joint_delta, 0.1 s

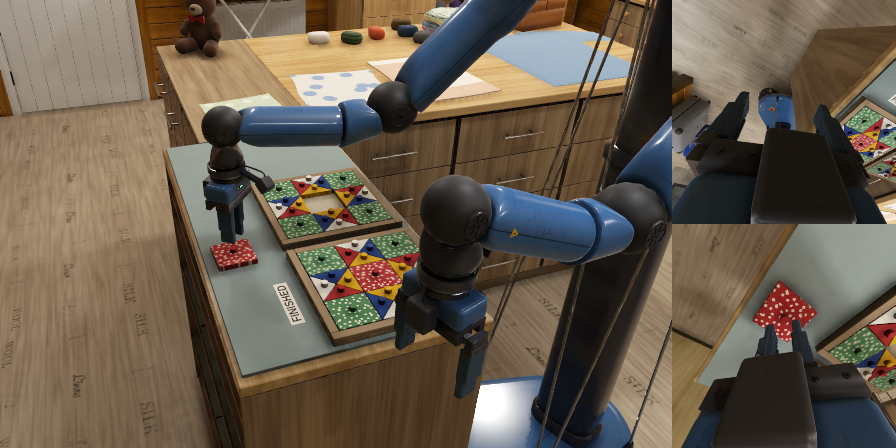R joints 22 39 57 0 -95 35, 611 -435 949, 0 0 -100, -84 -54 0, 23. L joints -10 39 76 0 -114 10, 631 118 1053, 0 0 -100, 0 -100 0, 94. Torso joints 776. Base. Camera 1080 471 1610, -53 -66 -54, -78 62 2

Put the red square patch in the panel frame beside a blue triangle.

R500499501500500500500 B500500500
